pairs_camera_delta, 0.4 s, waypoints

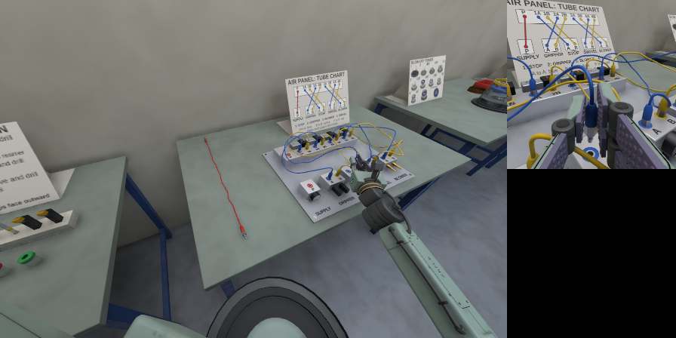R 385 -30 635, 18 -62 76, 98 11 -14, 11. Base. Camera 1354, 0 -72 -69

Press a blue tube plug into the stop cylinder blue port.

position x=+0 y=+6 z=+7 rotation rx=-0.1 ry=+0.0 rz=+0.1 grip=-10 | base forward=+0 left=+0 turn_left=+0.0
